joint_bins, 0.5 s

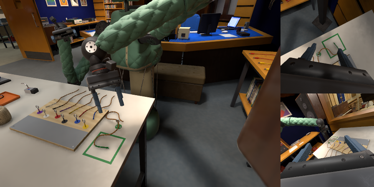R joints 33 20 -8 143 -117 73 16, 580 -68 1120, 51 86 -8, 84 -51 -19, 110. L joints -47 133 37 108 -96 75 114, 791 426 948, 24 42 -88, 87 -49 0, 71. Torso joints 535. Camera 1099 745 1255, -73 -46 -51, -52 86 -3

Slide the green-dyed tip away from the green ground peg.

done
